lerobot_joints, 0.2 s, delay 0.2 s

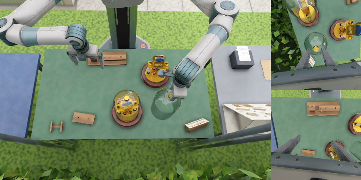R joints 88 49 -74 124 -83 102 91, 492 -229 268, -1 1 -100, 26 97 1, 128. L joints 102 25 -93 72 100 -95 -53, 719 161 304, 0 0 -100, -98 20 0, 45. Torso joints 738. Base. Camera 987 -85 1189, -33 8 -94, 14 99 3
{"right_j1.pos": 88.1, "right_j2.pos": 48.7, "right_j3.pos": -74.3, "right_j4.pos": 123.9, "right_j5.pos": -82.5, "right_j6.pos": 102.1, "right_j7.pos": 90.7, "right_grip.pos": 100, "left_j1.pos": 101.8, "left_j2.pos": 24.6, "left_j3.pos": -93.5, "left_j4.pos": 72.5, "left_j5.pos": 99.5, "left_j6.pos": -94.5, "left_j7.pos": -53.5, "left_grip.pos": 35, "t1.pos": 738.0, "forward.pos": 0.0, "left.pos": 0.0, "turn_left.pos": 0.0}

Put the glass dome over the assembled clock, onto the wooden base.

{"right_j1.pos": 88.1, "right_j2.pos": 48.7, "right_j3.pos": -74.3, "right_j4.pos": 123.9, "right_j5.pos": -82.5, "right_j6.pos": 102.1, "right_j7.pos": 90.7, "right_grip.pos": 100, "left_j1.pos": 100.2, "left_j2.pos": 25.0, "left_j3.pos": -95.0, "left_j4.pos": 73.5, "left_j5.pos": 98.8, "left_j6.pos": -92.0, "left_j7.pos": -53.1, "left_grip.pos": 35, "t1.pos": 738.0, "forward.pos": -0.1, "left.pos": 0.0, "turn_left.pos": 0.0}
